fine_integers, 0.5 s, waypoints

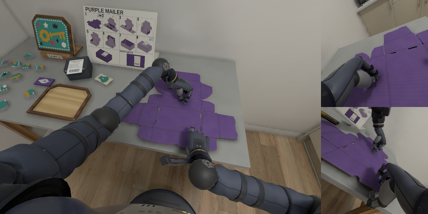R 369 -60 20, 22 0 -98, 98 1 22, 29, tips 16 16 107, 16 78 108, 6 44 74, -10 40 66, -22 39 60. L 594 -12 16, -16 -8 -98, -37 93 -2, 0, tips 15 -46 122, 24 -49 125, 5 -44 122, -10 -43 56, -22 -42 51. Base. Camera 119 14 602, 58 11 -81, 19 -98 0
36850,-6046,1981,20989,21115,2358,2942,1620,1624,10679,1606,7756,10764,611,4376,7430,-983,4009,6608,-2151,3910,5997,59361,-1223,1570,5536,-29115,745,0,1547,-4622,12236,2365,-4898,12516,524,-4369,12154,-977,-4277,5612,-2229,-4161,5055,0,0,0

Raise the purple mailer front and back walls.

39373,-6237,637,20645,20912,2827,2912,1602,1651,10695,1609,7813,10840,612,4376,7493,-999,4033,6584,-2081,3858,5986,59204,-948,287,5533,-29046,524,0,1977,-7512,10561,1858,-3266,11711,469,-3436,11582,-983,-4289,5604,-2206,-4163,5044,0,0,1
